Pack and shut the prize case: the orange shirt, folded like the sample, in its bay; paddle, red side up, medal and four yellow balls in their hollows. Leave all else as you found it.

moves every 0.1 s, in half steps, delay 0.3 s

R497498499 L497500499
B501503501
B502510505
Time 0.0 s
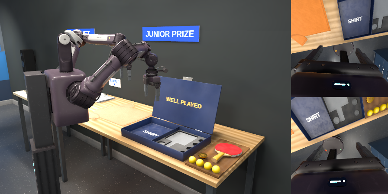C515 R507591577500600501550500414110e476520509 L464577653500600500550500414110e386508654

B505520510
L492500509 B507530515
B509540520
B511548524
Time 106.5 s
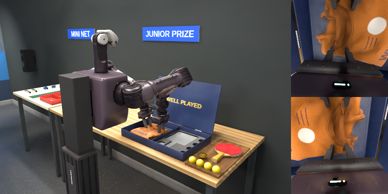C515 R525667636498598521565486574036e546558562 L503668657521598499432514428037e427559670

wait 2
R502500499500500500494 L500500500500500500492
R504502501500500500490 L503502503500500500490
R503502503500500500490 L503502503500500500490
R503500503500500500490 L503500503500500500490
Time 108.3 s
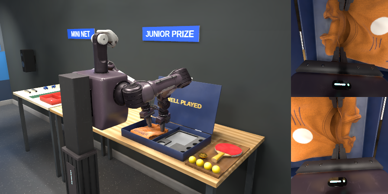C515 R527668639498598521565485574002e546559563 L506668660521598500432514428002e429560669

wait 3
R499494498 L499494498
R499488498 L499488498
R499484498 L497484499
R499482498 L497482499
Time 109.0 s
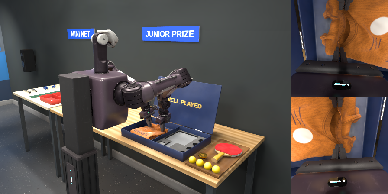C515 R528668639498598521565486574002e546559563 L506668660521598500432514428002e429559669

R497478499 L499480498
R500478500e496486501 L499478498
R503478501 L500478500
R503476503 L503476503
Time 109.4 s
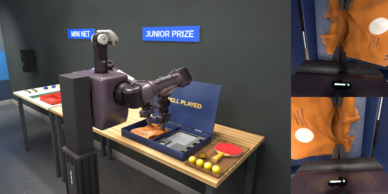C515 R528665639498598521565486574002e546557562 L506665660521598500432514428002e428558670

R506478504 L506478506
R508482506 L509480508
R509486510 L509486508
R509490510 L509490510
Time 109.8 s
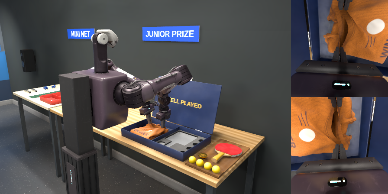C515 R528660640498598521565486574002e546554562 L507660660521598500432514428002e427555669

R509494510 L510494511
R510496511 L510496511
R509496510 L509498510
R509498508 L509498508
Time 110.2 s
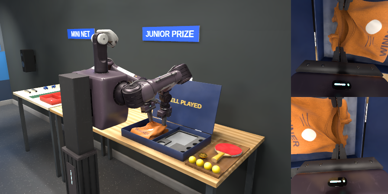C515 R531658642498598521565486574002e545553563 L509658663521598500432514428002e428555669

R505498503
hold
R499498498
hold
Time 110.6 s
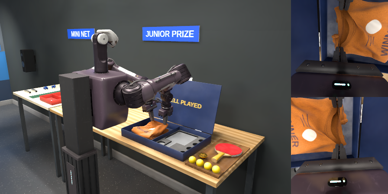C515 R533657645498598521565486574002e544554564 L511657665521598500432514428002e429555668

hold
hold
R504500499502500499500 L503498503
R509500501503500497500 L505498509
R510502505503500497500 L507500510501500497500e511502496
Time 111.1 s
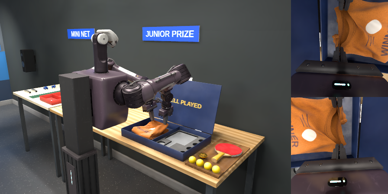C515 R533657645498598521565486574002e544554564 L511658665521598500432514428002e429555668

R508502506503500497500 L509502510503500497500e515498493
R506504506503500497500 L511502509503500497500e513504496
R506506506503500497500 L509504510503500497500
R504510507503500497500 L510508511505500496500
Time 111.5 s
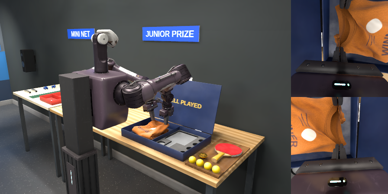C515 R535658646500597522565483574002e544554564 L513658667522598500432515428002e431555668

R504514505503500497500 L509512510505500496500
R505516503503500497500 L509514508503500497500
R503516501 L506516506503500497500
R500514500504500499500 L503516503503500497500
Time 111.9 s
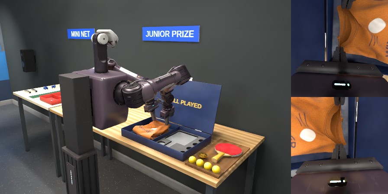C515 R536660647502597524565480574002e544556565 L515660670524597503433519428002e432556668

R502514499 L501516502
R502514499501500497500 L500516500501500497500
R500512500 L500516500
R499510498e494504508 L500512500502500499500
